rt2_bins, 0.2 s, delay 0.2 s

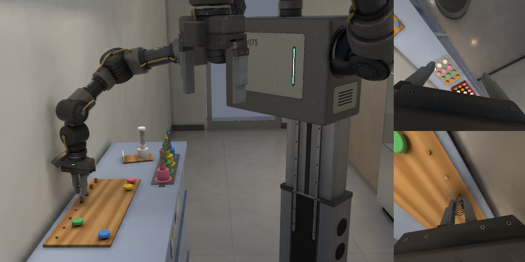R 470 -560 56, 1 -1 -100, 45 -89 1, 19. L 577 235 524, 0 0 -100, 0 100 0, 110. Base. Camera 1052 740 657, -63 -73 -28, -75 66 -3

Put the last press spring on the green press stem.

0 89 124 139 129 129 128 224 128 128 128 128 128 128 0 128 128 128
